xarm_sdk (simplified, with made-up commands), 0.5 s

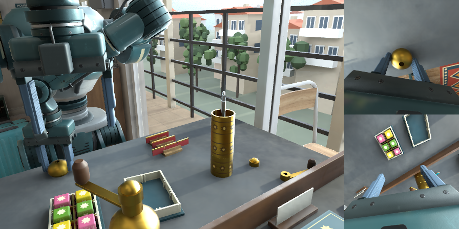R 502 -122 240, 1 0 -100, 45 89 0, 92. L 216 -114 22, 0 1 -100, -58 -81 0, 54. Base. Camera 878 -215 382, -76 54 -36, 59 80 -4
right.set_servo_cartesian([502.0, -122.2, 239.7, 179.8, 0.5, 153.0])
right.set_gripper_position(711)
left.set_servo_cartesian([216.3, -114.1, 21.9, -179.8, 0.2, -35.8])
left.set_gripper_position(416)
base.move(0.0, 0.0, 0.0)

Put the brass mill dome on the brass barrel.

right.set_servo_cartesian([502.1, -122.4, 239.9, 179.8, 0.5, 152.9])
left.set_servo_cartesian([223.6, -104.8, 62.0, -179.8, 0.2, -34.3])
left.set_gripper_position(316)
base.move(-0.1, 0.1, 0.0)
